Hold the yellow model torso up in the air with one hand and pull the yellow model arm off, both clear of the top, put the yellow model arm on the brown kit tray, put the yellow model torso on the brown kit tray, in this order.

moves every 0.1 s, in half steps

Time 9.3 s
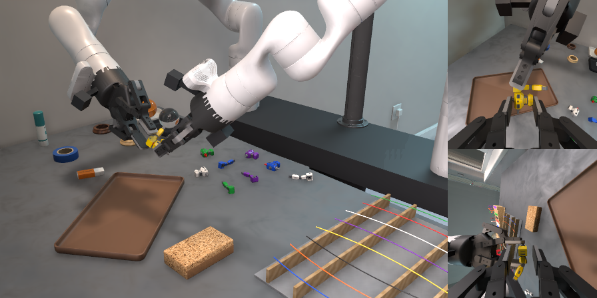C525 R464587461556552435454585528034e453494561 L473590459432565534539492592034e588489434

hold
hold
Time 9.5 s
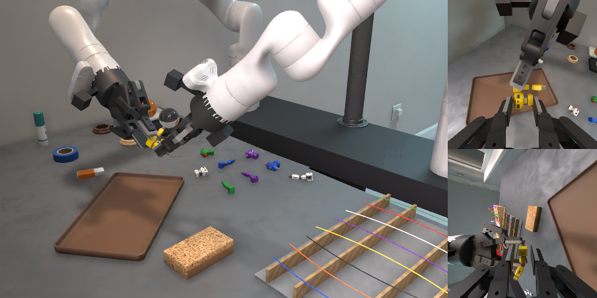C525 R463587461556552435454585528021e453494561 L473590459432565534539492592034e588489434

hold
hold
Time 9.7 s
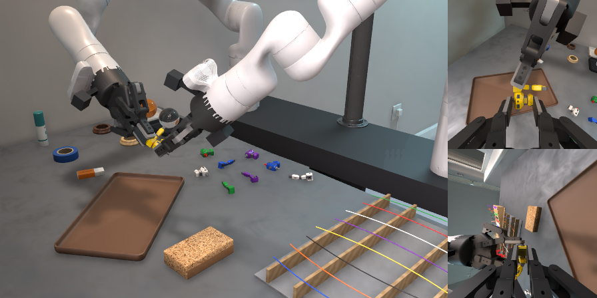C525 R463587461556552435454585528013e453494561 L473590459432565534539492592034e588489434

hold
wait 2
R496498501
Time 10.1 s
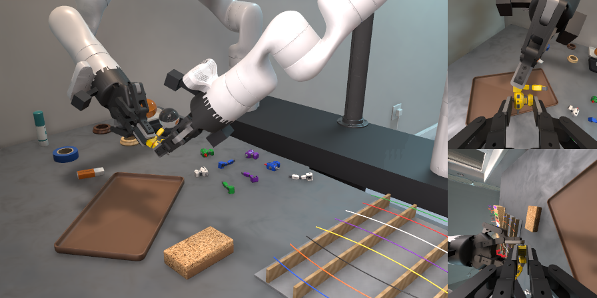C525 R463587461556551435454585528013e453494561 L473590459432565534539492592034e588489434

R491494504
R486492504
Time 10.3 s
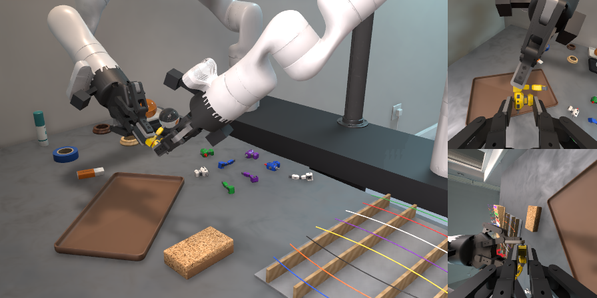C525 R463587462557551436455585528013e453494561 L473590459432564534539492592034e588489434

R482490503
R480488505
